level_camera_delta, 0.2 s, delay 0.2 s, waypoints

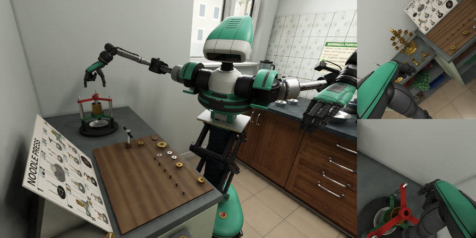R -470 249 1027, 0 100 1, -93 0 -37, 56, tips 15 -1 125, 15 97 125, 6 44 75, -10 40 66, -22 39 59. L 447 218 519, 0 100 -1, 90 1 43, 96, tips 15 12 123, 21 -106 124, 4 -106 125, -13 -107 122, -28 -104 102. Base. Camera 539, 2 39 92, 100 -5 0

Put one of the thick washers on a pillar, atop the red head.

R570529453499467500474t501518482i501480483m500500501r500500499l500500500 L500500499500499500500 B500500501
